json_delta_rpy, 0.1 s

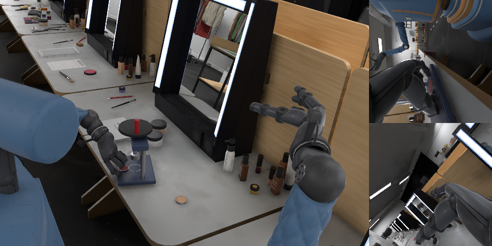R 608 -129 517, -8 100 4, 100 8 3, 96, tips 17 -13 122, 29 106 123, 6 107 125, -18 107 121. L 507 433 26, 63 -35 -69, 36 92 -13, 30, tips 16 -15 108, 27 -80 109, 6 -44 74, -13 -40 66. Camera 83 -634 822, 46 75 -47, 87 -49 7

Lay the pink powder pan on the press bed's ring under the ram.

{"left": {"position": {"x": -5.9, "y": 2.9, "z": 1.0}, "grip": 0.32}}
